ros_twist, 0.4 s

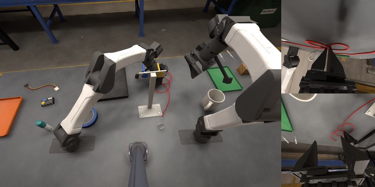R 311 -309 167, 29 16 -94, -53 85 -2, 75. L 380 -151 14, -29 -63 -72, 91 -41 0, 6. Camera -90 -4 632, 55 -3 -84, -6 -100 0

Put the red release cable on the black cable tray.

right_twist: {linear: {x: 0.000, y: 0.000, z: 0.000}, angular: {x: 0.00, y: 0.00, z: 0.00}}
right_gripper: {position: 0.075}
left_twist: {linear: {x: 0.012, y: 0.042, z: 0.102}, angular: {x: 0.05, y: 0.03, z: 0.00}}
left_gripper: {position: 0.000}
